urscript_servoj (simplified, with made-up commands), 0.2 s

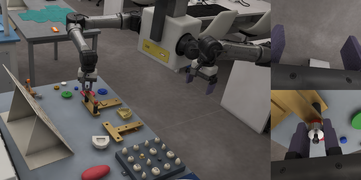R joints 89 25 -100 99 -92 80 -157, 507 -62 105, -1 1 -100, 78 -63 -1, 25. L joints 19 108 -1 118 114 -97 26, 333 474 346, 0 0 -100, 0 -100 0, 94. Torso joints 345. Base. Camera 1318 1039 948, -63 -58 -52, -73 67 13
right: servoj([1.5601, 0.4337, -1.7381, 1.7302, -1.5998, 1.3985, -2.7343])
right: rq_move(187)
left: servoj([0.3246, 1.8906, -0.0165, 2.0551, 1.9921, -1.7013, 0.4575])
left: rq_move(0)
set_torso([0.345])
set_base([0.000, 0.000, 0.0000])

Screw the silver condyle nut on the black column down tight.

right: servoj([1.5704, 0.4349, -1.7428, 1.7345, -1.5934, 1.3939, -2.3399])
right: rq_move(255)
left: servoj([0.3198, 1.8960, -0.0069, 2.0501, 1.9990, -1.7049, 0.4548])
set_torso([0.341])
